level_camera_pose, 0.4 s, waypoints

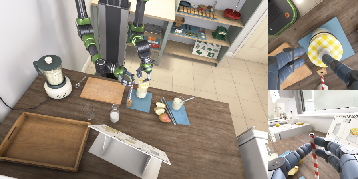R 80 761 663, 67 0 -75, -75 0 -67, 3, tips 0 -10 145, 12 10 146, -12 10 146. L 162 832 774, -5 100 3, 65 5 -76, 31, tips 0 25 145, 12 -23 146, -12 -23 147. Base. Camera 1010, 10 78 62, 99 -12 0
R520690416567500425425500433003t500500500i500500500m500500500 L541708444495600503565505424031t500500500i500500500m500500500 B500500500

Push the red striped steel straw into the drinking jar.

R520686416567500425425500433000t500510496i500490496m500492497 L540711444494600505565507424030t500499501
